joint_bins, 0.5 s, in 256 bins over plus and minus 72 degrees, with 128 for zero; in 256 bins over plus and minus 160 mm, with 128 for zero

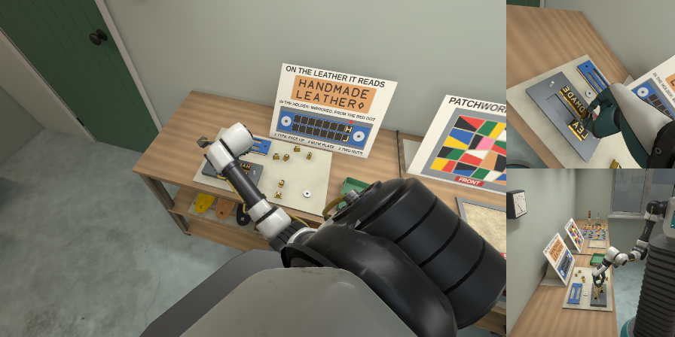R joints 10 5 96 -13 -81 37, 469 -308 88, -9 7 -99, 79 -60 -11, 4, tips 15 34 124, 16 61 125, 7 45 63, -10 42 56, -22 41 51. Torso joints 447. Base. Head -38 55. Camera 48 -49 739, 45 -36 -82, -62 -78 0

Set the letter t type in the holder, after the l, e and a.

133 119 117 111 123 154 0 128 128 128 128 128 128 128 128 128 128 128 128 128 128 128 128 128 128 128 128 128
